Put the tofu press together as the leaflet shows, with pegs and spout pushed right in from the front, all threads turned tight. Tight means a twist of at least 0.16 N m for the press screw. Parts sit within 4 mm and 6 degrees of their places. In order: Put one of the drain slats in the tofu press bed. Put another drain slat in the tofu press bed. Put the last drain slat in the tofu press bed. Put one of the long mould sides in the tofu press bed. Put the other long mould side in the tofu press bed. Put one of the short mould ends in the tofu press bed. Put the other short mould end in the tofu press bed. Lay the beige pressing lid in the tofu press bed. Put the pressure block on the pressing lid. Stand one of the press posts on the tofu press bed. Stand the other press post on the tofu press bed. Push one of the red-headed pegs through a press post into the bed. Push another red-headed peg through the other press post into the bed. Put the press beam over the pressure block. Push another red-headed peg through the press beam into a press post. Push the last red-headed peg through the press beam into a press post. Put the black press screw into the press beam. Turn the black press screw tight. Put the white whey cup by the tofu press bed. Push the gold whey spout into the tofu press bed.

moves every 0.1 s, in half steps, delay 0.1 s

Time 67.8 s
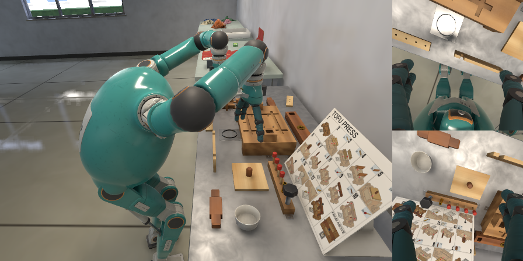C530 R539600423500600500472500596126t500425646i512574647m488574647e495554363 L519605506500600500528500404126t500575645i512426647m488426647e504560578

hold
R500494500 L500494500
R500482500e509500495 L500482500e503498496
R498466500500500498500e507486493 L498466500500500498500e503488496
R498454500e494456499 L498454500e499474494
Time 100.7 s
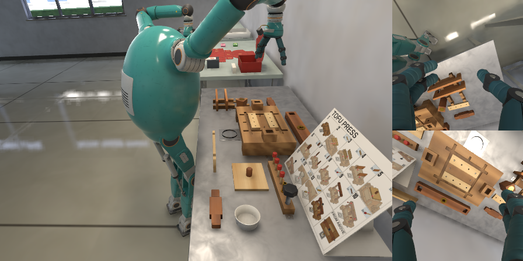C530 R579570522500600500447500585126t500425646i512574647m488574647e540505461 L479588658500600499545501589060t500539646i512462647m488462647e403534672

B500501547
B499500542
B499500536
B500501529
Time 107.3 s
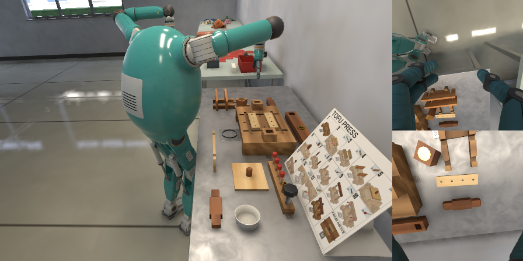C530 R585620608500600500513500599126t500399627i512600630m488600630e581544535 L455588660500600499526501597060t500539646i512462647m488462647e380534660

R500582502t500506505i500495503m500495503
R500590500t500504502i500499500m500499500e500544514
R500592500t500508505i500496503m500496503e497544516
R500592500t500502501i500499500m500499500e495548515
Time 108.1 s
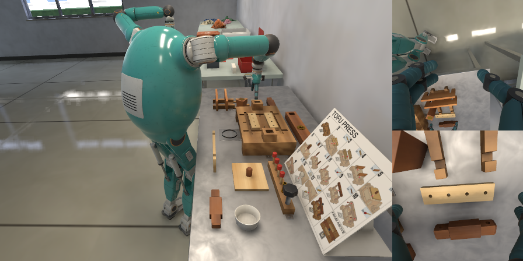C530 R585655608500600500513500599126t500413637i512589637m488589637e579563541 L455588660500600499526501597060t500539646i512462647m488462647e380534660

Rt500493496i500504497m500504497
Rt500497498
hold
R502502500
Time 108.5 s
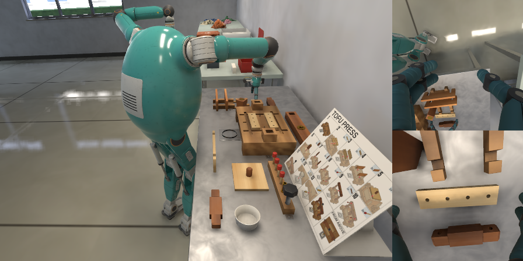C530 R585657608500600500513500599126t500406633i512592635m488592635e579564541 L455588660500600499526501597060t500539646i512462647m488462647e380534660

R504514499
R506528499500498500500
R506538499
R504540501
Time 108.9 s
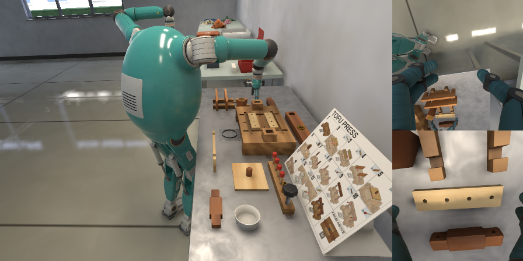C530 R586662608500600500512500599126t500406633i512592634m488592634e578568542 L455588660500600499526501597060t500539646i512462647m488462647e380534660

R502536498
R500524500
R500512500
R500504500
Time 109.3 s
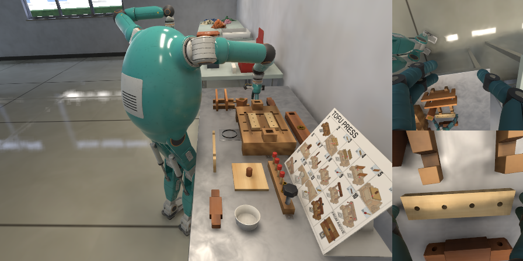C530 R586668608500600500512500599126t500406633i512592634m488592634e577572543 L455588660500600499526501597060t500539646i512462647m488462647e380534660

hold
Rt500505504i500496503m500496503
Rt500513509i500488508m500488508
Rt500513509i500488509m500488509
Ri500488508m500488508
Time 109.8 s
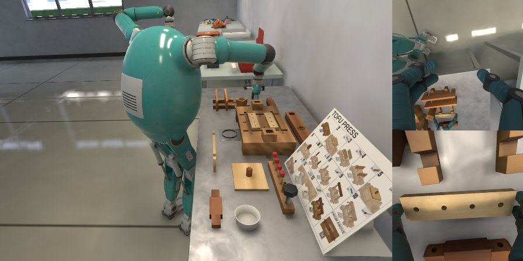C530 R586668608500600500512500599126t500413639i512586640m488586640e577572543 L455588660500600499526501597060t500539646i512462647m488462647e380534660

Rt500505502i500499500m500498500
Rt500512505i500493502m500492502
Rt500521508i500486505m500486505
Rt500523509i500484507m500484507
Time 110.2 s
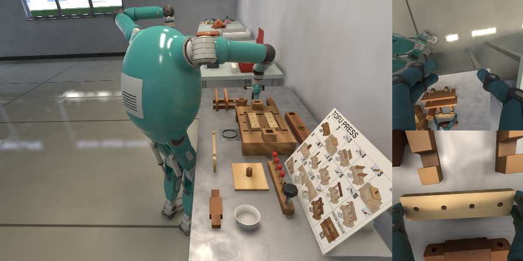C530 R586668607500600500512500599126t500415640i512586639m488586639e577572543 L455588660500600499526501597060t500539646i512462647m488462647e380534660

Ri500484507m500484507
Rm500483507
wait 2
R500480500e504480499
R500454500
R502424500
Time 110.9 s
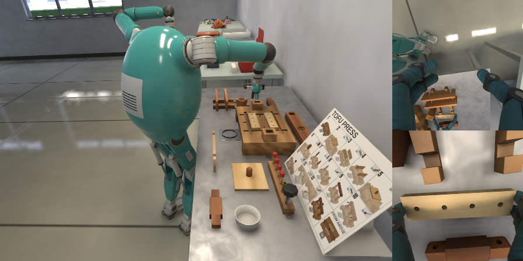C530 R586663608500600500512500599126t500416640i512586639m488586639e578568543 L455588660500600499526501597060t500539646i512462647m488462647e380534660

R498408498500498500500
R499398492
R497400481500496500500e513434468
R496410463e514434454
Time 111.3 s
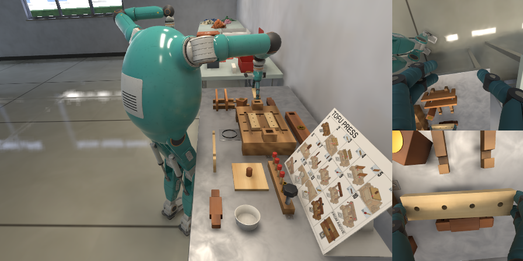C530 R586642606501600501510499599126t500416640i512586639m488586639e581554536 L455588660500600499526501597060t500539646i512462647m488462647e380534660

R493424444498498502500e514444438
R493450422498498502500e515458421
R491476407500498500500e513470411
R490492399500498500500e508478406
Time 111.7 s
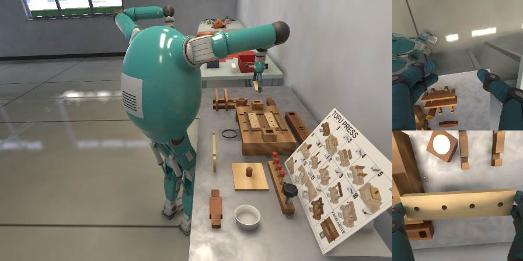C530 R584630589501600500509500600126t500416640i512586639m488586639e585544519 L455588660500600499526501597060t500539646i512462647m488462647e380534660

R490498399e501482407
R488502399500498502500e495484408
R488502399
R490502399498498500500
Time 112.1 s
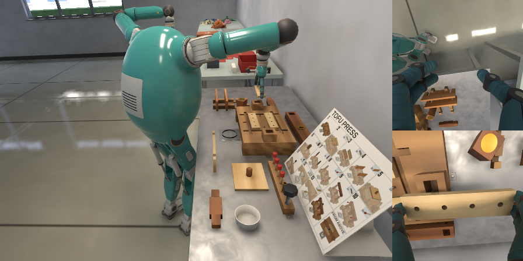C530 R582630567500600501507499600126t500416640i512586639m488586639e584541498 L455588660500600499526501597060t500539646i512462647m488462647e380534660

R491504397498498500500
R490508399
R490510401500498500500
R490514403500496500500
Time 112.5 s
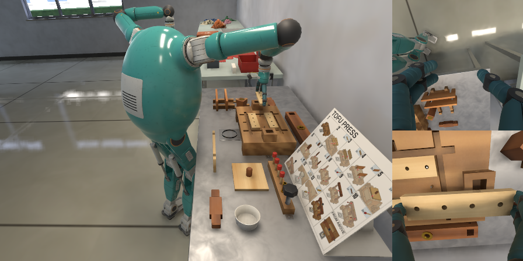C530 R580632545500600501506499600126t500416640i512586639m488586639e577539477 L455588660500600499526501597060t500539646i512462647m488462647e380534660

R490518401
R491522405
R491524419498498500500
R495532446t500520508i500483507m500482508
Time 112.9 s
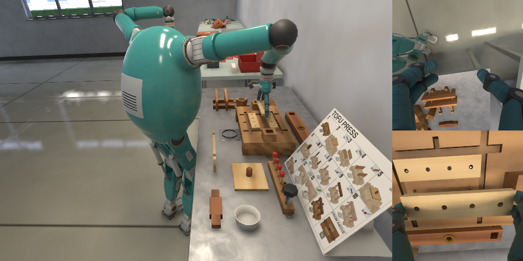C530 R577636524500600500504500600126t500416640i512586639m488586639e567537462 L455588660500600499526501597060t500539646i512462647m488462647e380534660

R498538473
R500526490
R500508498
hold
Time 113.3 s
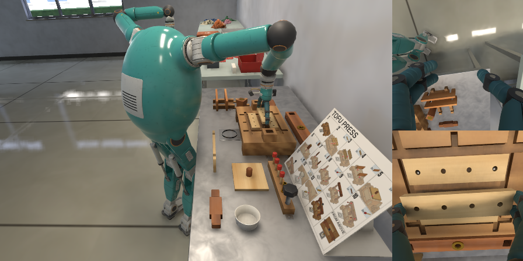C530 R577641520500600500503500600126t500415640i512585640m488585640e567538461 L455588660500600499526501597060t500539646i512462647m488462647e380534660

hold
R500502500
R498506500
R494510499
R494510501500502500500
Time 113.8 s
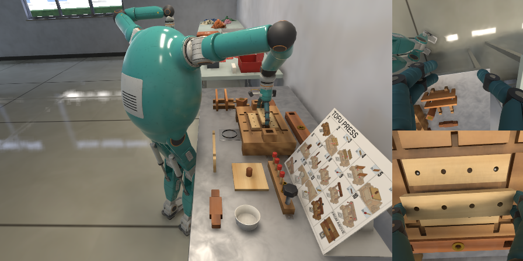C530 R576643520500600500503500600126t500415640i512585640m488585640e568538462 L455588660500600499526501597060t500539646i512462647m488462647e380534660

R496510501
R498510500
R500510500
R500512500
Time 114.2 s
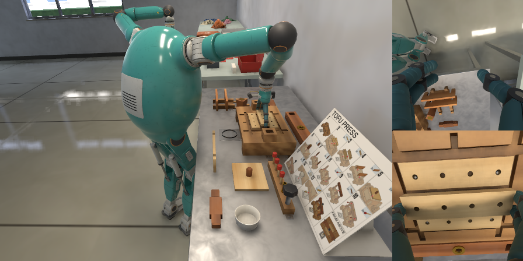C530 R576645520500600500504500600126t500415640i512585640m488585640e569539463 L455588660500600499526501597060t500539646i512462647m488462647e380534660

R500512500
R500510500
R500510500
R500512500
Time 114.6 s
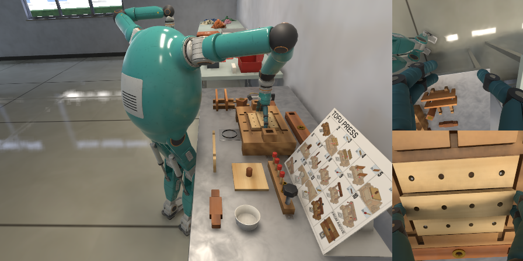C530 R576647520500600500504500600126t500415640i512585640m488585640e570540464 L455588660500600499526501597060t500539646i512462647m488462647e380534660

R500512500
R500510500
hold
hold
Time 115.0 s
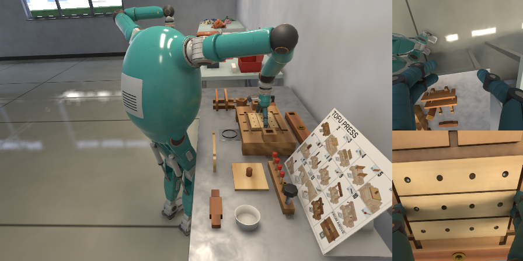C530 R576649520500600500504500600126t500415640i512585640m488585640e570541465 L455588660500600499526501597060t500539646i512462647m488462647e380534660

R500502500t500513506i500489505m500488505
R500500500t500503501i500498501m500497501
Rt500499499i500501499m500501499
Rt500498498i500502498m500502498
Rt500497498i500503498m500503498
Rt500495496i500506496m500505496
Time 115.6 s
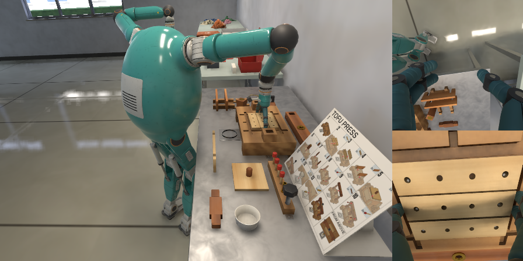C530 R576649520500600500504500600126t500412637i512588638m488588638e570541465 L455588660500600499526501597060t500539646i512462647m488462647e380534660

Rt500494496i500505497m500505497
hold
R500498500
R500484500
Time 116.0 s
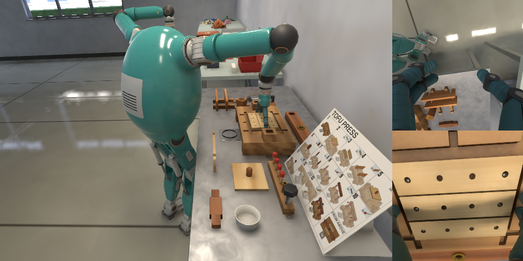C530 R576649520500600500504500600126t500407633i512592635m488593635e570541465 L455588660500600499526501597060t500539646i512462647m488462647e380534660

R500466500t500505504i500497502m500496503
R500448500t500513509i500489508m500489508
R498438500t500513509
R498444498t500513508i500486509m500486509
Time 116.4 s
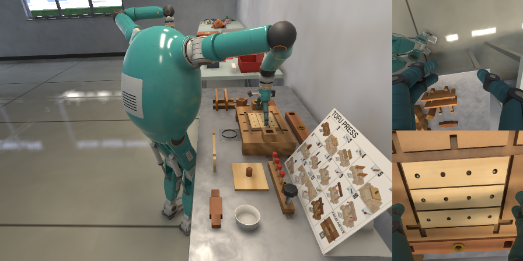C530 R576639520501600500504500600126t500417641i512585641m488585641e566537460 L455588660500600499526501597060t500539646i512462647m488462647e380534660

R500458500t500511505i500486506m500486506
R502478500t500510503i500486504m500486504
Rt500507501i500488502m500488502
Ri500487500m500487500
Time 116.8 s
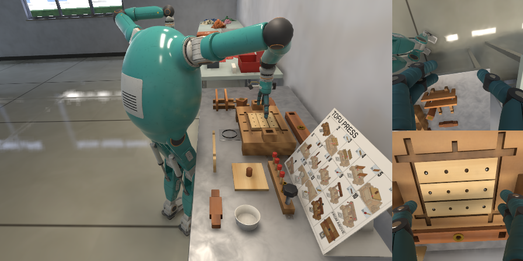C530 R576633520500600500504500600121t500430646i512568647m488568647e563535458 L455588660500600499526501597060t500539646i512462647m488462647e380534660

Rt500502500i500489500m500489500
Rt500506500i500489500m500489500
Rt500510500i500489500m500489500
Rt500510500i500489500m500489500
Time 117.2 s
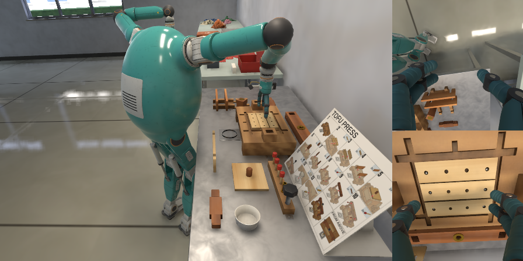C530 R576633520500600500504500600100t500436646i512553647m488553647e563535458 L455588660500600499526501597060t500539646i512462647m488462647e380534660

Rt500509500i500489500m500489500
Rt500509500i500489500m500489500
Rt500509500i500488500m500488500
Rt500509500i500488500m500488500
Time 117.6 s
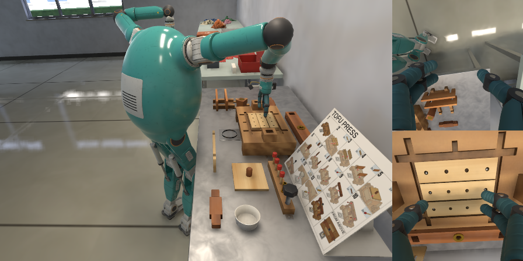C530 R576633520500600500504500600075t500448646i512540647m488540647e563535458 L455588660500600499526501597060t500539646i512462647m488462647e380534660

Rt500510500i500488500m500488500
Rt500510500i500488500m500488500
Rt500510500i500488500m500488500
Rt500511500i500494500m500494500
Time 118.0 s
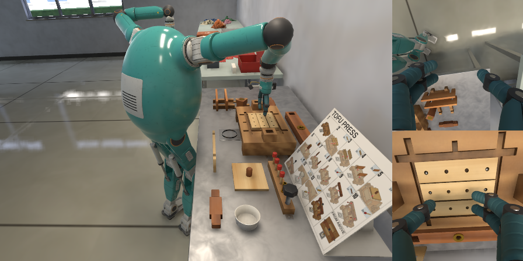C530 R576633520500600500504500600049t500460646i512526647m488526647e563535458 L455588660500600499526501597060t500539646i512462647m488462647e380534660

Rt500512500i500494500m500494500
Rt500513500m500497500
Rt500507499i500498499
Rt500506498i500495499m500494499
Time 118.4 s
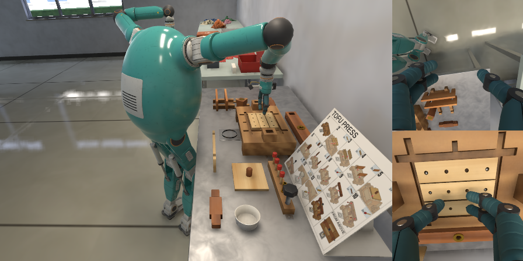C530 R576633520500600500504500600030t500474646i512520647m488521647e563535458 L455588660500600499526501597060t500539646i512462647m488462647e380534660

Rt500503500i500499500m500499500 B500499503
Rt500507498i500496499m500496498 B500496510
Rt500501500i500502500m500502500 B500494515
Rt500501500 B500495512
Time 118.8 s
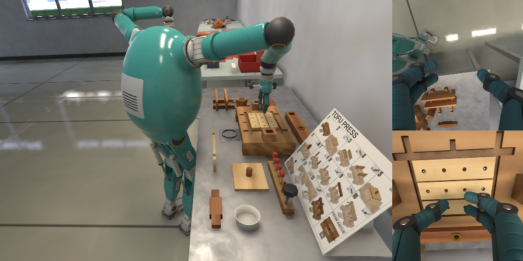C530 R577633523500600500502500600021t500479644i512517646m488517646e567535460 L453588659500600499523501597060t500539646i512462647m488462647e378534657

Rt500500501
R498500502
hold
hold
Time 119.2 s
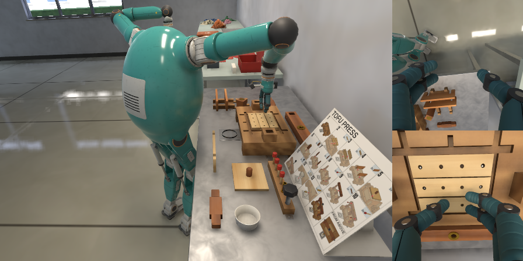C530 R578633523500600500501500600024t500479645i512520646m488519646e568535460 L452588658500600499523501597060t500539646i512462647m488462647e378534656

hold
hold
hold
R516500487496510499500
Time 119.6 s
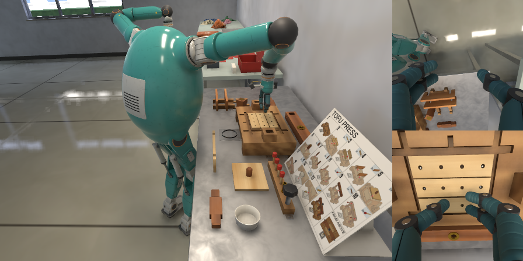C530 R578633523500600500501500600024t500479645i512520646m488520646e568535460 L452588658500600499523501597060t500539646i512462647m488462647e378534656

R536502469492524499500
R555502452490536498500
R566502442488544496500
R574504435485548495500
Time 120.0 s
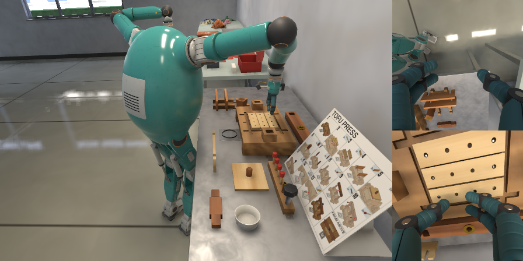C530 R589633513501600492526507596024t500479645i512520646m488520646e566535458 L452588658500600499523501597060t500539646i512462647m488462647e378534656

R576504434485548495500
R576504436485548495500
R576504434485550493500
R576504434485548491500
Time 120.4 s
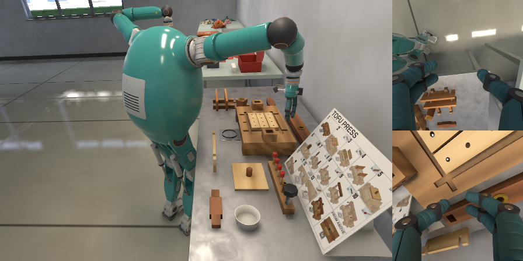C530 R605634498499598480560516578024t500479645i512520646m488520646e567535460 L452588658500600499523501597060t500539646i512462647m488462647e378534656

R576504434484546489500
R576504434484548487500
R576504436484548485500
R574504433485546483500
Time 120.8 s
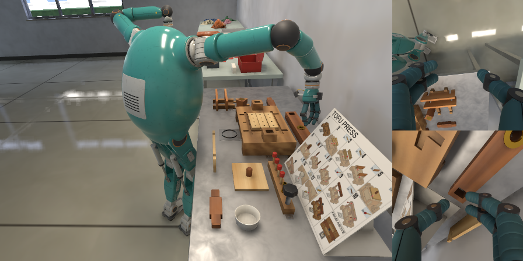C530 R622635483499595469585517549024t500479645i512520646m488520646e572538464 L452588658500600499523501597060t500539646i512462647m488462647e378534656

R574506433483546483500
R576506434483546481500e532524540
R576506436485544481500
R571506441485540481500
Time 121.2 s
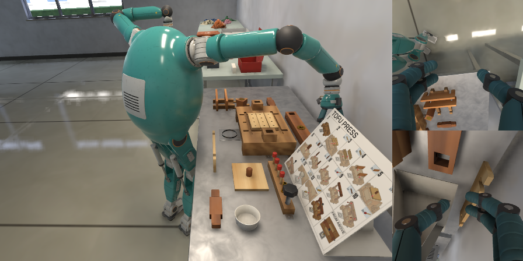C530 R639636468499591458598508515024t500479645i512520646m488520646e578544472 L452588658500600499523501597060t500539646i512462647m488462647e378534656

R558516447487534484500
R538530464492522488500
R519538481495512495500
R509526493
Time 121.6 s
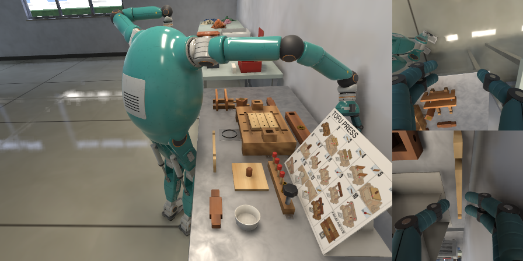C530 R646641460498588452600500496021t500479645i512517646m488518646e583554479 L452588658500600499523501597060t500539646i512462647m488462647e378534656

Ri500503501
Ri500504501m500503501
Rm500504501
R506504499i500505501
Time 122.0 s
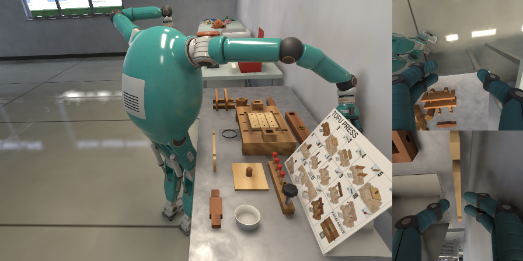C530 R647642459499588452600499496022t500479645i512517646m488518647e583554479 L452588658500600499523501597060t500539646i512462647m488462647e378534656

R509518497m500504500
R509532493i500505501
R509542495i500506500m500505500
R509546497
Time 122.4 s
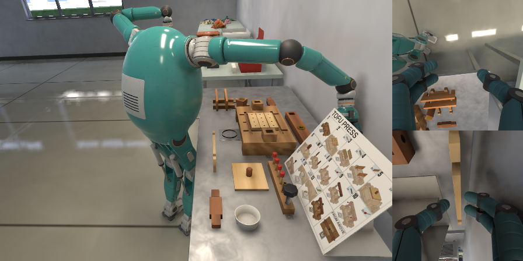C530 R647647458500588452600498496022t500479645i512518647m488518646e583558481 L452588658500600499523501597060t500539646i512462647m488462647e378534656

R510540502m500506500
R510530502t500504500i500498501m500499501
R510518504t500505500i500497500m500497500
Rt500505500i500496500m500496500
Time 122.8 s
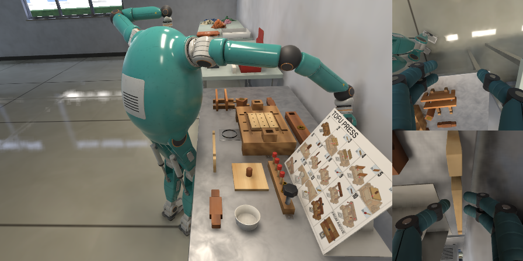C530 R647653458500588452600498497015t500482645i512514647m488514646e584562482 L452588658500600499523501597060t500539646i512462647m488462647e378534656

Rt500505500i500495500m500496500
Rt500505500i500496501m500497501
Rt500501499i500501500m500501500
Rt500509496i500495497m500495498
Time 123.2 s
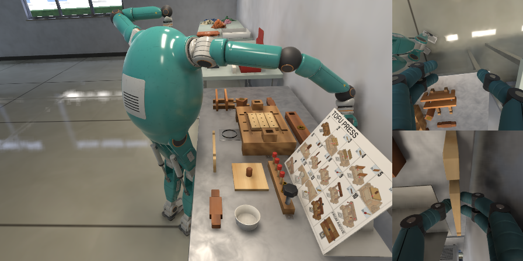C530 R648653458499588452600499496009t500484646i512511647m488511647e584563483 L452588658500600499523501597060t500539646i512462647m488462647e378534656

Rt500518492i500488494m500489495
Rt500523488i500484492m500484492
hold
Rt500522489i500483492m500483492
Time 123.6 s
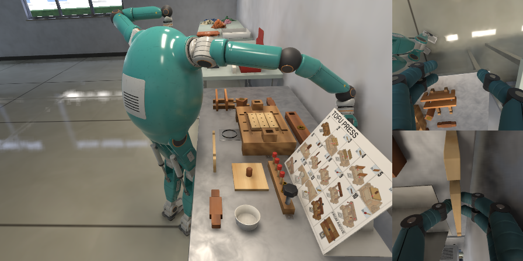C530 R648653458498588452600500496006t500487645i512510646m488510646e584564484 L452588658500600499523501597060t500539646i512462647m488462647e378534656

hold
hold
R502476502
R500452510
R498440534e499450496
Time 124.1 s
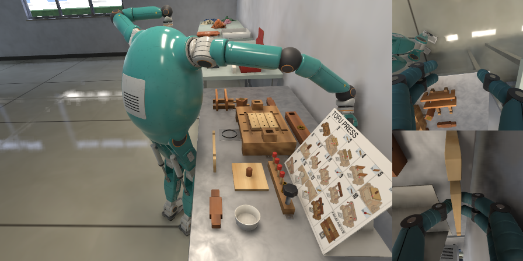C530 R648650459498588452600500496006t500487645i512510646m488510646e584560482 L452588658500600499523501597060t500539646i512462647m488462647e378534656

R495442564e501452506
R490448585e502458511
R482458594500500502500e502466512
R476460597e502468512
